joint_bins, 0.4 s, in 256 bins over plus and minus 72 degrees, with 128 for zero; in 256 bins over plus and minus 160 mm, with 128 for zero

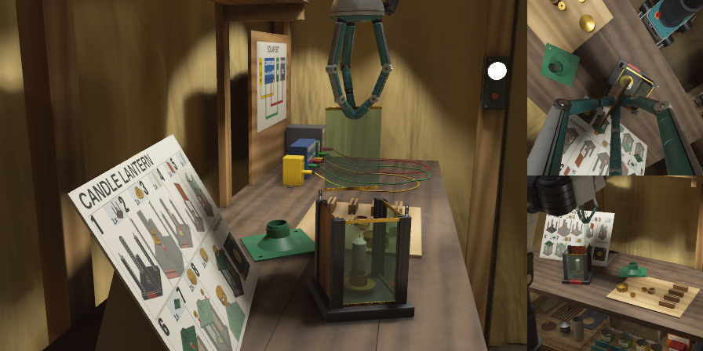R joints 103 18 -102 99 101 -80 -31, 557 33 309, 0 -1 -100, -34 94 -1, 0, tips 0 -7 199, 3 4 199, -5 4 198. Torso joints 490. Camera 513 933 402, 21 -95 -22, -98 -21 0

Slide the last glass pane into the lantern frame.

127 128 128 128 127 128 128 40 128 128 128 128 128 128 128 128 128 128
